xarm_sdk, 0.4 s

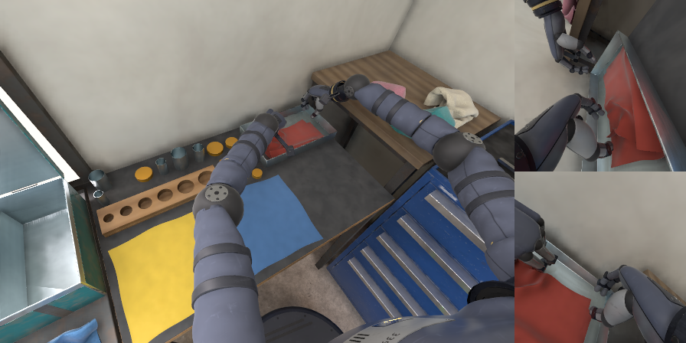R 785 -258 81, 14 4 -99, 96 24 14, 26, tips 15 26 125, 24 68 125, 6 67 125, -9 40 66, -21 39 60. L 757 -90 35, 44 9 -90, -49 86 -15, 50, tips 15 -14 124, 24 -80 126, 6 -79 125, -10 -40 66, -22 -39 60. Base. Camera 170 213 665, 55 -26 -80, -33 -94 8
right.set_servo_cartesian([785.3, -257.5, 81.4, 171.8, -0.1, 104.3])
right.set_gripper_position(234)
right.move_thumb(15.1, 25.9, 124.9)
right.move_index(23.8, 67.5, 125.3)
right.move_middle(6.1, 67.2, 125.0)
right.move_ring(-9.5, 40.1, 66.2)
right.move_little(-20.8, 39.0, 59.5)
left.set_servo_cartesian([756.9, -89.7, 34.5, -170.2, 24.7, -146.1])
left.set_gripper_position(446)
left.move_thumb(14.9, -14.1, 124.3)
left.move_index(23.6, -79.6, 125.7)
left.move_middle(6.2, -79.3, 125.2)
left.move_ring(-9.9, -40.0, 66.0)
left.move_little(-21.6, -39.0, 59.6)
base.move(0.0, 0.0, 0.0)

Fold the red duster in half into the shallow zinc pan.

right.set_servo_cartesian([785.2, -257.7, 81.3, 171.8, -0.1, 104.3])
right.set_gripper_position(233)
right.move_thumb(15.0, 26.1, 124.8)
right.move_ring(-9.6, 40.6, 66.0)
right.move_little(-21.2, 39.4, 59.6)
left.set_servo_cartesian([756.7, -90.2, 21.4, -170.5, 24.8, -146.5])
left.move_thumb(14.8, -14.0, 124.0)
left.move_index(23.6, -79.7, 125.7)
left.move_middle(6.2, -79.9, 125.4)
left.move_ring(-9.9, -40.1, 65.9)
left.move_little(-21.4, -39.1, 59.9)
